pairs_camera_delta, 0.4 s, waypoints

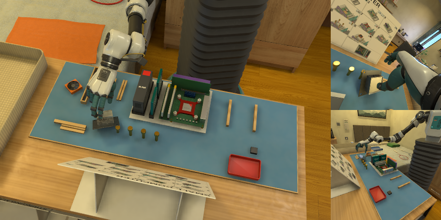R -207 -9 1170, -15 76 64, -32 57 -75, 72, tips 15 3 124, 24 90 125, 6 90 125, -10 40 66, -21 39 60. Base. Camera 1113, 5 -55 -83

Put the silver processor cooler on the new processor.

position x=-9 y=-16 z=+25 rotation rx=-11.7 ry=-16.0 rz=-20.5 grip=-1 thumb thumb_x=+0 thumb_y=+0 thumb_z=+0 index index_x=+0 index_y=+0 index_z=+0 middle middle_x=+0 middle_y=+0 middle_z=+0 ring ring_x=+0 ring_y=+0 ring_z=+0 little little_x=+0 little_y=+0 little_z=+0 | base forward=+0 left=+0 turn_left=+0.0
